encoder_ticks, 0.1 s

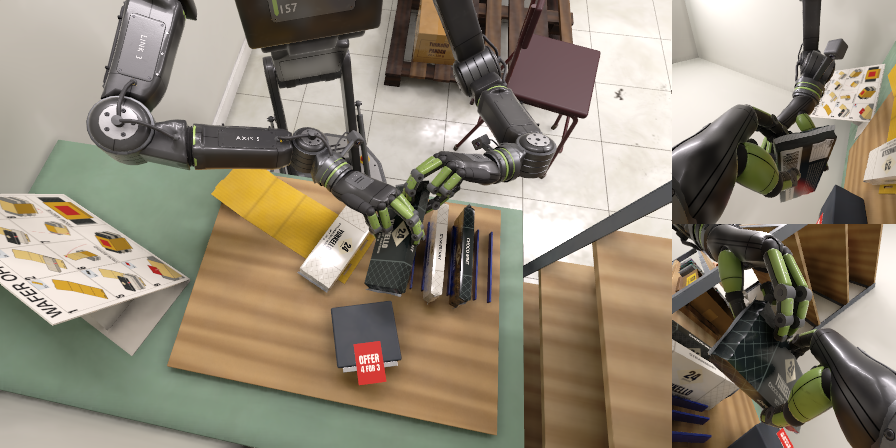R joints 76 26 -105 108 -26 -52 89, 538 64 191, 72 28 -63, 40 58 71, 74, tips 15 3 125, 23 93 126, 6 92 125, -10 42 56, -22 42 51. L joints 24 26 -8 90 118 -74 -104, 491 114 214, 44 -78 -45, 35 61 -71, 32, tips 14 -23 124, 23 -70 126, 6 -70 126, -10 -41 64, -21 -39 58. Torso joints 451. Base. Camera 737 -72 797, -37 5 -93, 20 98 -2
2916,2343,849,3274,1751,1457,3061,74,15,3,125,23,93,126,6,92,125,-10,42,56,-22,42,51,2316,2348,1958,3070,3386,1201,868,32,14,-23,124,23,-70,126,6,-70,126,-10,-41,64,-21,-39,58,451,0,0,2048

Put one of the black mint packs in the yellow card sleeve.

2921,2379,829,3299,1763,1462,3049,60,16,31,123,23,82,127,6,77,123,-10,42,56,-21,41,52,2318,2376,1979,3084,3400,1188,888,33,15,-21,124,24,-72,126,6,-72,126,-10,-41,65,-21,-39,59,451,0,0,2048
